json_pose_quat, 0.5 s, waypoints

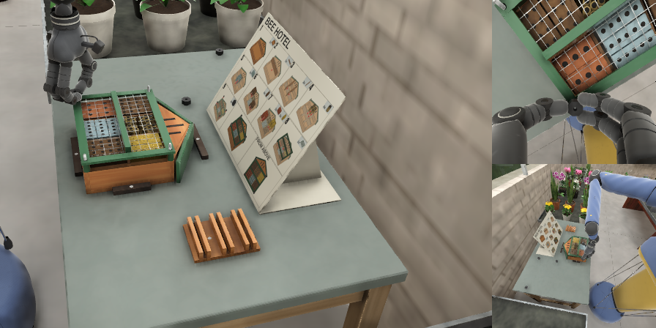R 470 -245 89, 0 1 -100, -73 -68 -1, 12, tips 0 -19 158, 15 15 159, -15 15 159. Base. Camera 281 -1409 754, 40 69 -60, 89 -45 7
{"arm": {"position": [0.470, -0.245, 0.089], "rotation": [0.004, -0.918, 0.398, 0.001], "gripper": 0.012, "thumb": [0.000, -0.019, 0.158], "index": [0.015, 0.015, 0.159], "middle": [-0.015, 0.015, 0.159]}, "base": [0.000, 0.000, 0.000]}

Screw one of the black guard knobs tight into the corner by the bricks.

{"arm": {"position": [0.469, -0.247, 0.090], "rotation": [0.004, -0.637, 0.771, 0.001], "gripper": 0.000, "thumb": [0.000, -0.013, 0.155], "index": [0.015, 0.010, 0.157], "middle": [-0.015, 0.010, 0.157]}}
